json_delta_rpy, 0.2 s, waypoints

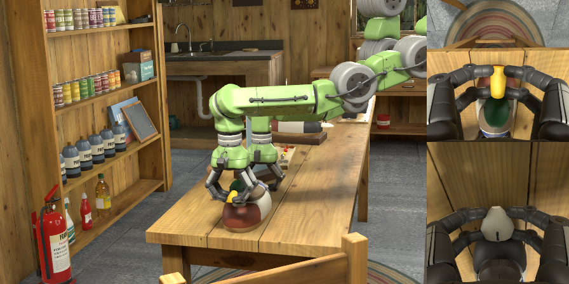R 501 -93 830, 2 3 -100, -84 54 0, 21, tips 18 -20 130, 18 18 130, -18 25 129, -18 -26 130. L 641 139 892, 0 -1 -100, 87 -50 0, 11, tips 18 14 129, 18 -13 129, -18 -15 130, -18 15 130. Base. Camera 919 1476 1375, -17 -96 -23, -98 18 -4

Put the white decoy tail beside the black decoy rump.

{"right": {"position": {"x": -0.6, "y": -0.2, "z": 0.0}, "rotation": {"roll": 0.1, "pitch": 0.0, "yaw": -0.2}, "thumb": {"thumb_x": 0.0, "thumb_y": -1.0, "thumb_z": 0.0}, "index": {"index_x": 0.0, "index_y": 1.0, "index_z": 0.0}, "middle": {"middle_x": 0.0, "middle_y": 1.0, "middle_z": 0.0}, "ring": {"ring_x": 0.0, "ring_y": -1.0, "ring_z": 0.0}}, "left": {"position": {"x": 0.3, "y": 0.7, "z": 1.0}, "rotation": {"roll": -0.1, "pitch": 0.0, "yaw": 0.1}, "thumb": {"thumb_x": 0.0, "thumb_y": 1.0, "thumb_z": 0.0}, "index": {"index_x": 0.0, "index_y": -1.0, "index_z": 0.0}, "middle": {"middle_x": 0.0, "middle_y": -1.0, "middle_z": 0.0}, "ring": {"ring_x": 0.0, "ring_y": 1.0, "ring_z": 0.0}}}
